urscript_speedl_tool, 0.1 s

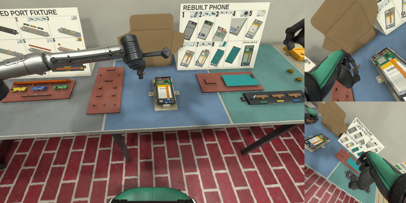R 358 204 294, 0 100 -1, -17 1 98, 24, tips 17 20 106, 16 73 108, 6 44 74, -10 40 66, -21 39 59. L -49 407 457, 0 100 5, 5 5 -100, 2, tips 18 -33 107, 19 -57 108, 7 -44 68, -10 -41 61, -21 -40 55. Base. Head 0 45. Camera 496, 0 80 60, 100 0 0

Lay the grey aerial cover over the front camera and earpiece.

speedl(in_tool([0.000, 0.000, 0.000, 0.00, 0.00, 0.00]), a=5) # right
rq_move(192) # right
set_thumb([0.000, 0.000, 0.000]) # right
set_index([0.000, 0.000, 0.000]) # right
set_middle([0.000, 0.000, 0.000]) # right
set_ring([0.000, 0.000, 0.000]) # right
set_little([0.000, 0.000, 0.000]) # right
speedl(in_tool([0.268, -0.061, 0.039, 0.08, 0.00, 0.00]), a=5) # left
rq_move(254) # left
set_thumb([0.000, 0.000, 0.000]) # left
set_index([0.000, 0.000, 0.000]) # left
set_middle([0.000, 0.000, 0.000]) # left
set_ring([0.000, 0.000, 0.000]) # left
set_little([0.000, 0.000, 0.000]) # left
set_base([0.000, 0.000, 0.00])
set_head([0.00, 0.00])
